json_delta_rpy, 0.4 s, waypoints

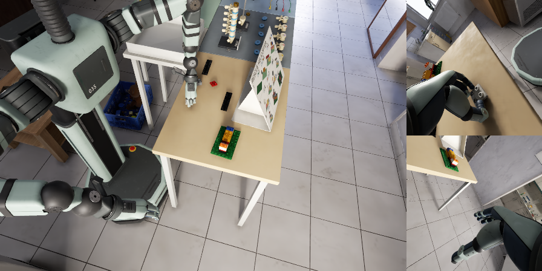R 453 -291 152, 0 0 -100, 82 57 0, 81, tips 13 -10 103, 18 89 104, 3 90 105, -11 90 102. L 310 316 0, -5 9 -99, -48 87 11, 18, tips 14 -17 91, 14 -59 91, 5 -36 62, -8 -34 55. Base. Camera 710 -426 908, -22 53 -82, 91 42 3

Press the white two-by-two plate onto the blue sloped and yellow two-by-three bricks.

{"right": {"position": {"x": 0.1, "y": 0.1, "z": 0.0}}, "left": {"position": {"x": -0.2, "y": -0.2, "z": -0.4}, "grip": 0.02, "thumb": {"thumb_x": -0.1, "thumb_y": -5.7, "thumb_z": -1.0}, "index": {"index_x": 0.6, "index_y": 6.8, "index_z": -1.5}, "middle": {"middle_x": 0.0, "middle_y": 0.0, "middle_z": -2.0}, "ring": {"ring_x": 0.0, "ring_y": 0.0, "ring_z": -2.0}}}
